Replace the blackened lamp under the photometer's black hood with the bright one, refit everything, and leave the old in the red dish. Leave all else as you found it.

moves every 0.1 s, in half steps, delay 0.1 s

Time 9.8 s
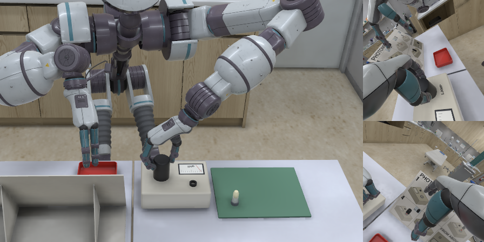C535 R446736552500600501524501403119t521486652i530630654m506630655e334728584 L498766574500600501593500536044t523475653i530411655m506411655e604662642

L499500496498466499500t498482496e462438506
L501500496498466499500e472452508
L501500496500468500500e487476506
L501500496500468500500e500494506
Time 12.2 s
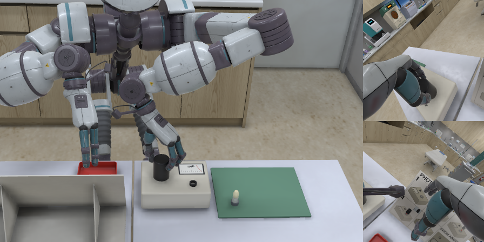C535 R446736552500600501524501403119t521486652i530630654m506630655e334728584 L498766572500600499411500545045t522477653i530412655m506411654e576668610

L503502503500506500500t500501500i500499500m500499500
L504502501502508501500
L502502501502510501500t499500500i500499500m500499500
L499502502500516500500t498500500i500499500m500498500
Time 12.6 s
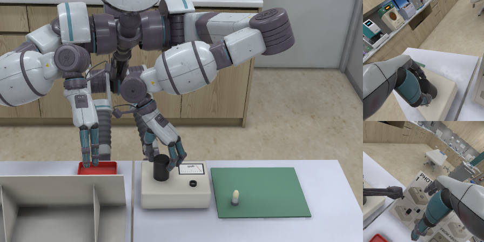C535 R446736552500600501525501403119t521486652i530630654m506630655e334728584 L499766572500600500413500549049t523480653i530411655m506410655e578668611

L499502502500532500500t498503500i500496500m500496500e517490518
L497500501500550500500t498504500i500493500m500493500
L497500501500576500500e571524545
L499502502499596502500t500501500
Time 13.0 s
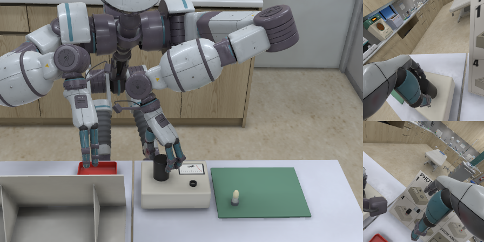C535 R446736552500600501525501403119t521486652i530630654m506630655e334728584 L498766573500600500428500570057t521483653i530406655m506405655e581667614

L501502503499606502500t500498500
L499500504499608502500i499500500
L497498503499604504500e592532598
L499498504499596504500
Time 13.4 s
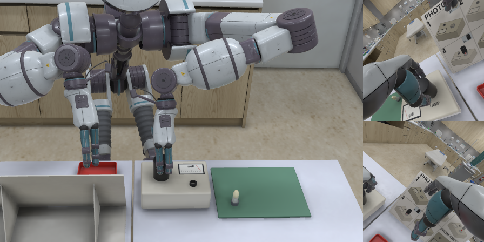C535 R446736552500600501525501403119t521486652i530630654m506630655e334728584 L498766573502600501494500600058t521482653i530404655m506403655e600674628

L499498502499586504500e557514574
L499498502501576504500
L500498500501570504500e523498539
L500500500501564504500
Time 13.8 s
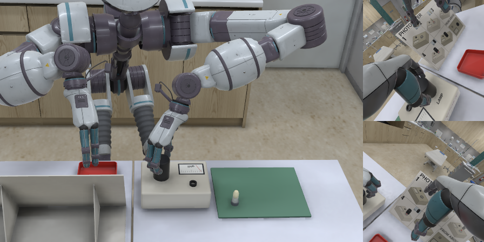C535 R446736552500600501524501403119t521486652i530630654m506630655e334728584 L498766574502600500551499586058t521481653i529404655m506403655e611677642

L501498498499560504500
L501498498499556504500e515532507
L501498498499556504500e520570498
L500500500501558503500e522596491
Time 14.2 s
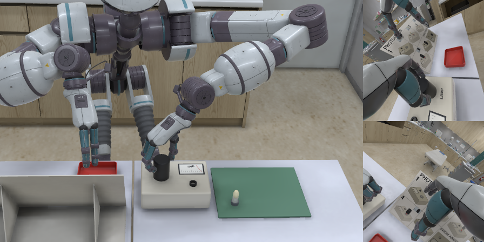C535 R446736552500600501524501403119t521486652i530630654m506630655e334728584 L498766574501600499582500557058t521481653i529404655m506403655e614679645

L502500501501564503500e511598480
L500500500501570503500
L501500498500574500500
L501500498500582500500e468536443
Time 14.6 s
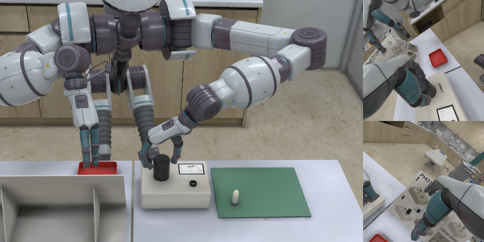C535 R446736552500600501524501403119t521486652i530630654m506630655e334728584 L499766574500600500599500514058t521481653i529404655m506403655e616696642

L501500498500592500500
L501500498500600500500e446528421
L501502498502606501500e432516412
L499500496503608499500
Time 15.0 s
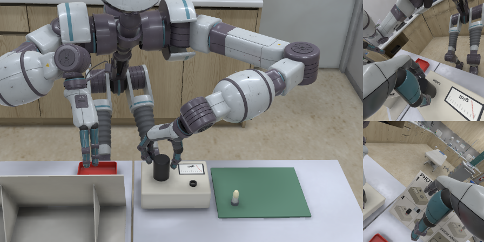C535 R446736552500600501524501403119t521486652i530630654m506630655e334728584 L499766574499600499586500450058t521481653i529404655m506403655e608704629

L499500496501608498500e421504415
L499500497499608497500e419480422
L499500497499608496500e422472432
L497498497499608496500e421454440
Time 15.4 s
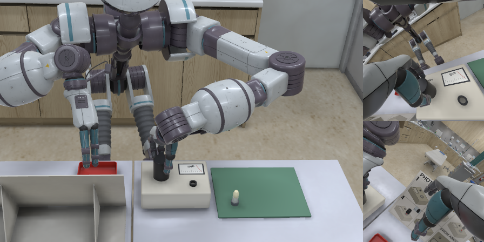C535 R446736552500600501524501403119t521486652i530630654m506630655e334728584 L500766574498600499526500404058t521481653i529404655m506403655e594704613

L497502497499608496500e419410452
Re500502500 L497500497499608497500e419382464
L498498499499602497500e430402477
L500498500501566498500e460446489
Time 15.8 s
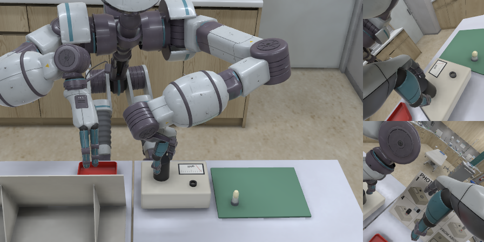C535 R446736552500600501524501403119t521486652i530630654m506630655e334728584 L499767573499600500452499412058t521481653i529404655m506403655e578689604

L500500500501526498500
hold
hold
Lt500498500i500502500m500502500
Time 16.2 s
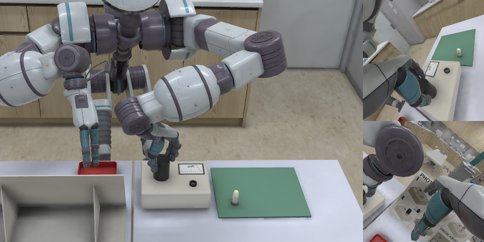C535 R446736552500600501525501403119t521486652i530630654m506630655e334728584 L499767573500600500435500424058t521481653i529404655m506403655e573682602

Lt500495500i500505500m500505500
L500500500i500505500
Lt500495500i500505500m500505500
Lt500501500i500505500m500505500
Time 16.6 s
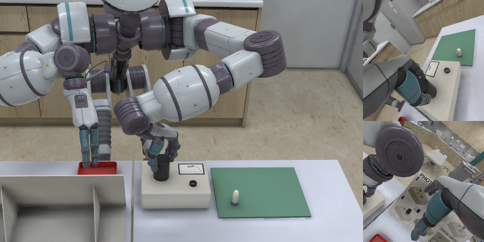C535 R446736552500600501524501403119t521486652i530630654m506630655e334728584 L499766573500600500435500424049t521478653i529409655m506408655e573682602

Li500505500m500505500
Li501500500m500505500
Lt501492499i500504499m500501499
Lt502484498i500508498m500502499
Lt502479496i500512497m500504498
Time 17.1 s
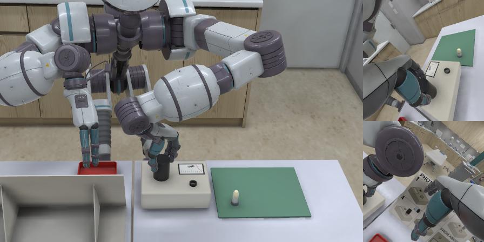C535 R446736552500600501524501403119t521486652i530630654m506630655e334728584 L499766573500600500435500424048t521479653i530410655m506411655e573682602

L500500500500494500500t502481497
L500500500500454500500t502481497i500512498m500506499e515506507
L501498503500412500500e535508520
L501498503499390502500t501482497e551508532
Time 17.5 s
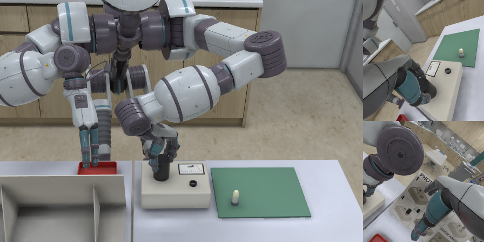C535 R446736552500600501524501403119t521486652i530630654m506630655e334728585 L499766573500600500453500412045t521476653i531411655m506411655e576683604

L501498503499386502500e562508542
L501498503501386503500e573506554
L499498502501384503500e578502564
L499498502501384504500
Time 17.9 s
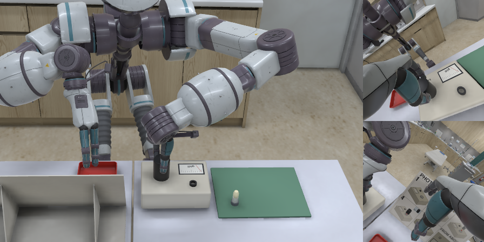C535 R446736552500600501525501403119t521486652i530630654m506630655e334728584 L499766574501600500522499402045t521476653i531411655m506411655e586684610

L499498502499386504500e581492584
L499498502499386504500e575478591
L498498499499386502500e562462591
L498498499499392504500e547450585
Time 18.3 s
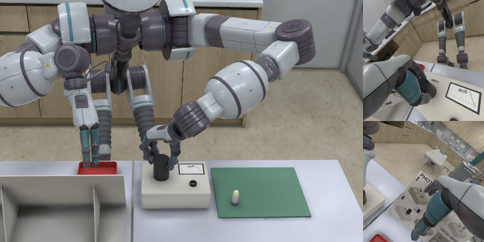C535 R446736552500600501525501403119t521486652i530630654m506630655e334728584 L499766574501600500587499450045t521476653i531411655m506411655e601681626

L498498499497400503500
L498498499497420503500e504422556
L498498499497446503500
L498498499497462501500
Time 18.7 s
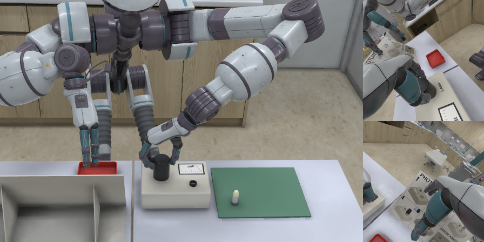C535 R446736552500600501524501403119t521486652i530630654m506630655e334728584 L498766574501600501598499518045t521476653i531411655m506411655e606668640

L498498499498468499500
L498498499500470500500
L498498499500470500500e462436506
L500498500498468499500e468448508
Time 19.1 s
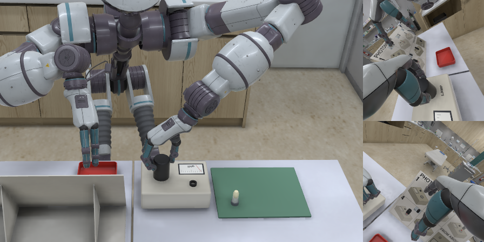C535 R446736552500600501524501403119t521486652i530630654m506630655e334728584 L498766574500600500591500542045t521476653i531412655m506411655e601655643

L500498500498470499500e483472507
L500498500500470500500e498492506
L500500500500468500500e504498506
L500500500500468500500e511514504
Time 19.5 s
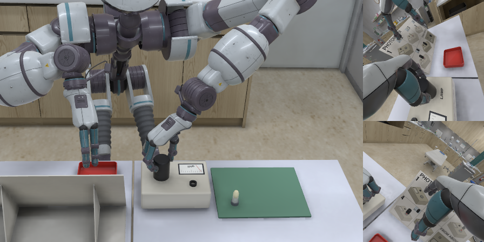C535 R446736552500600501524501403119t521486652i530630654m506630655e334728584 L498766574500600501577500563045t520476653i531411655m506411655e597649644

L497500501500468500500e527536503
L500500500500466500500t503482496i499512497m500507497e536554499
L500500500498466499500e534560494
L500500500499460497500e534570488
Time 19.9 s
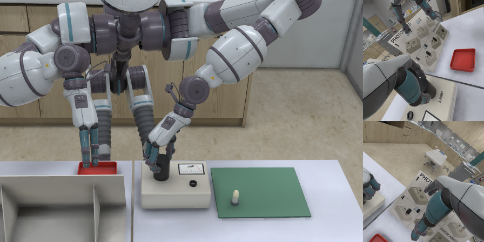C535 R446736552500600501524501403119t521486652i530630654m506630655e334728584 L498766574500600500560500580044t520476653i530411655m506411655e603658644

L498500499501440498500e530590472
L500500500500420500500e512594451
L503500499500408500500
L501500498501402498500
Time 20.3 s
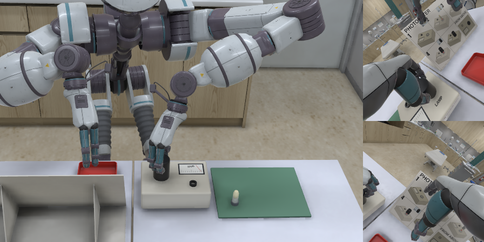C535 R446736552500600501524501403119t521486652i530630654m506630655e334728584 L498766573499600500526500597044t521476653i530411655m506411654e607671639

L500500500501394496500e410480403
L501500498501388496500e394474399
L501500498501386496500
L502498501502386494500e396490414
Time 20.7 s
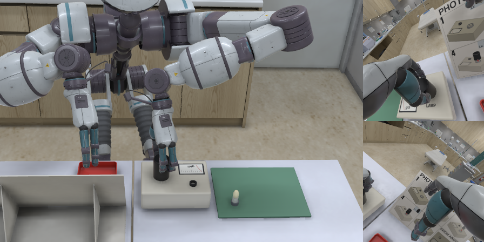C535 R446736552500600501524501403119t521486652i530630654m506630655e334728584 L498766573498600500453499588044t522476653i530411654m506412654e592670622

L502498501502410494500e412478441
L500498500502454494500
hold
hold
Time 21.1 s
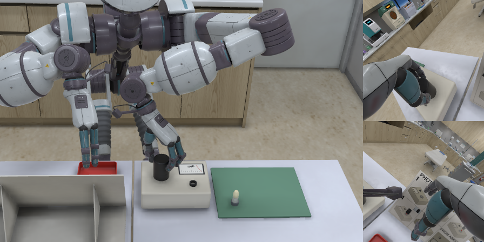C535 R446736552500600501524501403119t521486652i530630654m506630655e334728584 L498766572499600498411500546044t521476653i530412654m506411654e577668610

L499498502503500499500
hold
hold
L500498500500502500500t501491499i499506499m501503499
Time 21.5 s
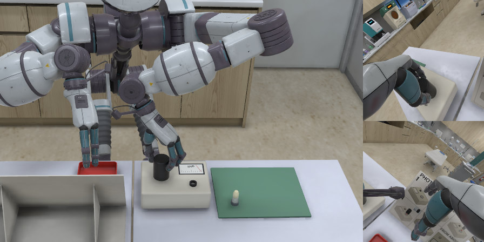C535 R446736552500600501524501403119t521486652i530630654m506630655e334728584 L498766572500600500411500545044t521476653i530411654m506412654e576668610

L500498500500504500500t500501500i500501500m500501500
L500498500500504500500i500499500m500499500
L499500502500506500500
L499500502500510500500t499500500i500499500m500499500
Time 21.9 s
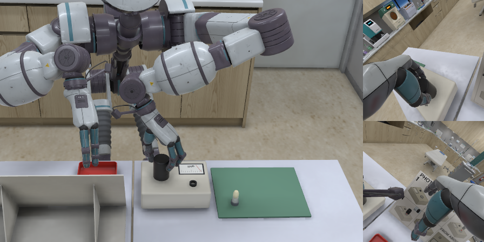C535 R446736552500600501524501403119t521486652i530630654m506630655e334728584 L498766572500600499412500547047t522478653i530410655m506411654e576668610

L500500500500514500500t500501500i500499500m500499500
L500500500500530500500t500505500i500495500m500494500e520494517
L499500502500548500500t500504500i500494500m500493500
L499500502500574500500t500502500e559496549
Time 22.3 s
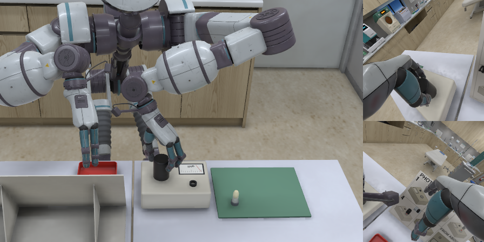C535 R446736552500600501524501403119t521486652i530630654m506630655e334728584 L498766572500600500418500557051t522480653i530408655m506409654e579667612

L499502502501596503500t500499500i500498500m500498500
L501500504499606502500e601516589
L501498504499608502500
L499498504499602504500e590524596
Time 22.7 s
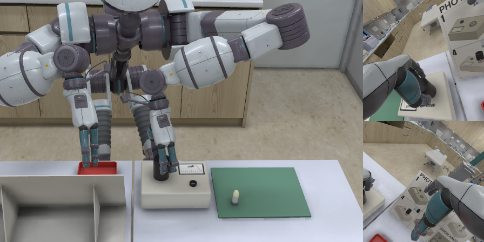C535 R446736552500600501525501403119t521486652i530630654m506630655e334728584 L498766573501600501467500595057t522481653i530403655m506403654e593668624

L499500502499594504500
L502500501499584504500e554514571
L502500501501574504500
L502498501501566504500e521494539
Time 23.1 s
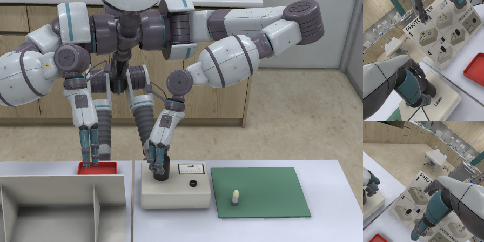C535 R446736552500600501524501403119t521486652i530630654m506630655e334728584 L498766574502600500535500594057t522481653i530403655m506403654e608672640

L501500503501562504500
L500498500501556503500e512502515
L501500498501552503500e520540504
L501500498501552503500e526572498
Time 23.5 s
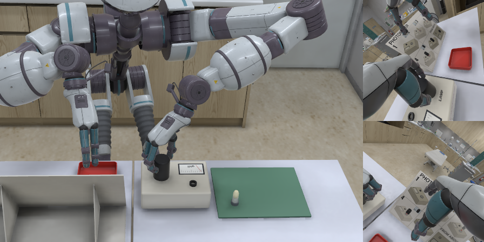C535 R446736552500600501524501403119t521486652i530630654m506630655e334728584 L498766574501600500572499569057t522481653i530403655m506403654e611671645

L503502499501554503500e528598492
L502502501501560503500
L502502501502564501500
L502500501500568500500
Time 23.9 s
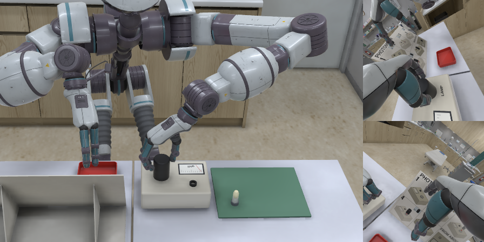C535 R446736552500600501524501403119t521486652i530630654m506630655e334728584 L498766574500600499595500530057t522481653i530403655m506403654e615690642

L500500500500578500500
L502502501502586501500e468548439
L501502498503596499500e450530422
L501502498503602499500
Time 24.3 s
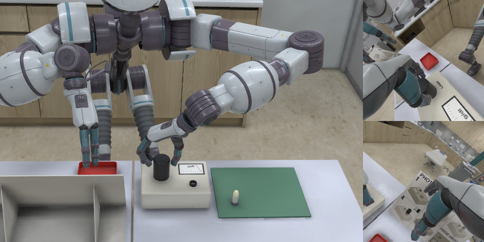C535 R446736552500600501524501403119t521486652i530630654m506630655e334728584 L499766574500600498598500482057t522481653i530403655m506403654e612698635

L499500497503608499500e429514411
L501502498501608496500
L501500498501608496500e418490418
L501502498501608496500e417476426
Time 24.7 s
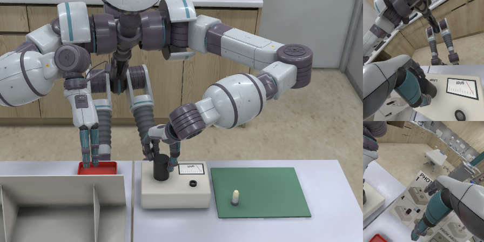C535 R446736552500600501524501403119t521486652i530630654m506630655e334728584 L499766574498600498559500420057t522481653i530403655m506403654e599702619

L499500497499608496500e420474435
L499500497500608494500e419444446
L498500499500608494500e415400459
L498498499499608496500e424402470
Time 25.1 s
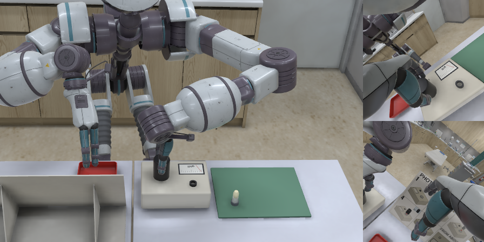C535 R446736552500600501524501403119t521486652i530630654m506630655e334728584 L499766573498600499477499403057t522481653i530403655m506403654e579690604

L498498499499582496500e448430485
L500500500499540496500
L503498499499510497500
L502502501
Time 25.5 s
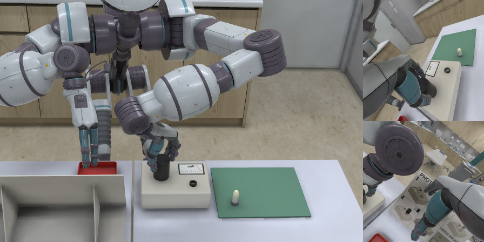C535 R445736552500600501524501403119t521486652i530630654m506630655e334728584 L499766573500600500435499424057t522481653i530403655m506403654e573681602

Lt500499500
Lt500496500i500504500m500504500
Lt500495500i500505500m500505500
Li500505500
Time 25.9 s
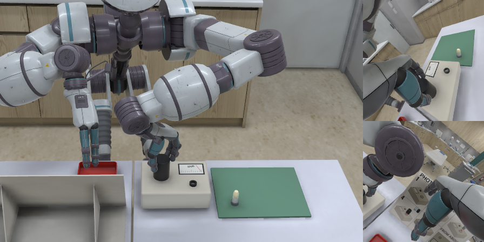C535 R446736552500600501524501403119t521486652i530630654m506630655e334728584 L499766573500600500435500424055t522480653i530404655m506404654e573681602

Lt500501500i500505500m500505500
Li500505500m500505500
Li500505500
Lt500496500i500502500m501500500
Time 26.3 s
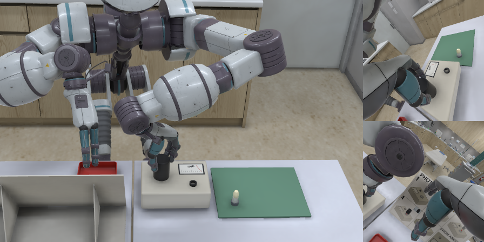C535 R446736552500600501524501403119t521486652i530630654m506630655e334728584 L499766573500600500435500424048t522479653i530410655m506410654e573681602

Lt501488499i500506499m500501499
Lt501482497i500510497m500504498
Lt501482497
L500500500500472500500t501482497i499513497m500507499
L501498503500428500500e527504515
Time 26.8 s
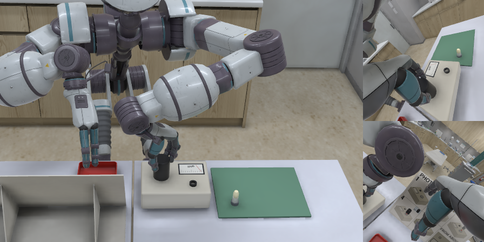C535 R446736552500600501524501403119t521486652i530630654m506630655e334728584 L499766573500600499436500423045t522476653i530411654m506410654e573681602

L501498503501396503500e546506528
L501498503501386503500e561508539
L499498502501386503500e568508548
L499498502501386503500e575506559
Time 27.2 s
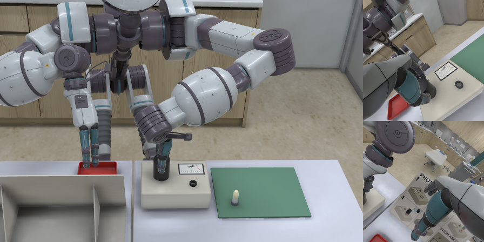C535 R446736552500600501525501403119t521486652i530630654m506630655e334728584 L499766574501600499504499400045t521476653i530411654m505411654e581683607

L497498501501386503500e583502572
L497498501499386504500e581494580
L497498501499386504500e576484587
L497498501499386504500e569474591
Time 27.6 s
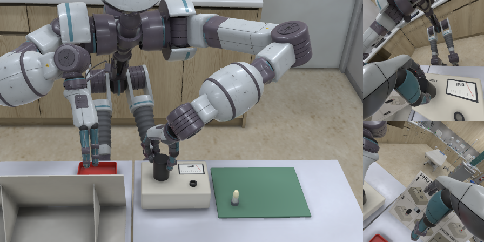C535 R446736552500600501525501403119t521486652i530630654m506630655e334728584 L499766574501600500576499435045t522476653i530411654m505411654e596682620

L498498499499390504500e553458587
L498498499499398504500
L498498499499410504500e509422562
L498498499497434503500
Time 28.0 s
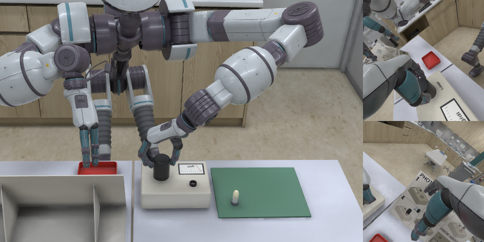C535 R446736552500600501524501403119t521486652i530630654m506630655e334728584 L498766574501600501600499506045t521476653i530411654m505411654e606673636

L498498499497458501500
L500498500497468501500
L501498498497468501500
L500498500498468499500e461436508
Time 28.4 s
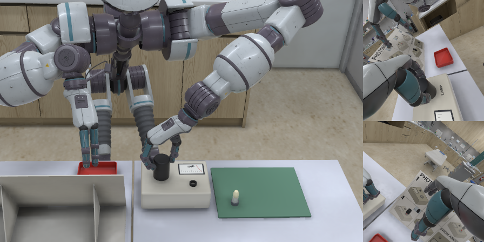C535 R446736552500600501524501403119t521486652i530630654m506630655e334728584 L498766574500600500593500538045t521476653i530411655m505411655e603659642

L500498500500470500500e470448509
L500498500500470500500e485474508
L500498500500468500500e499492508
L500498500500468500500e504500506
